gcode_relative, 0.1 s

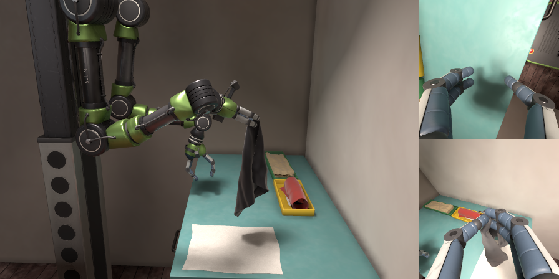R 536 -122 1228, 81 38 -45, 43 -90 0, 0, tips 0 -8 146, 12 1 146, -12 3 147. L 351 211 903, 30 -5 -95, -95 -11 -29, 54, tips 0 36 145, 12 -35 146, -12 -35 147. Base. Camera 460 -1223 1491, -6 96 -28, 100 6 -1

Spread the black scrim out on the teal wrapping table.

T1 G91 G1 X1.8 Y6.9 Z0.3 A0.0 B0.1 C-1.4 S0.0
T2 G91 G1 X2.1 Y-4.6 Z2.0 A-2.2 B-1.6 C2.4 S54.9
